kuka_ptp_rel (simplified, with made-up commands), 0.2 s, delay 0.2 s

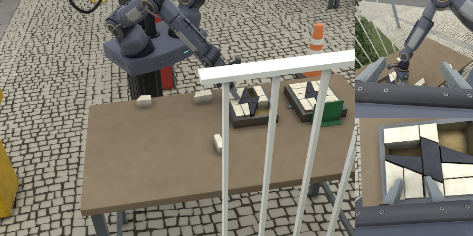R joints -14 60 2 89 1 15 131, 551 36 68, 24 42 -88, 87 -50 0, 46. L joints 17 -23 -3 132 60 67 57, 318 143 433, 48 -83 -28, -88 -43 -22, 110. Torso joints 569. Base. Camera 1581 -965 1052, -66 44 -61, 60 80 -7

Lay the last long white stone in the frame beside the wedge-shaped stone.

R: PTP_REL {A1 -0.79, A2 -2.31, A3 -0.34, A4 1.12, A5 0.38, A6 1.22, A7 0.38}
R: GRIP(60.0)
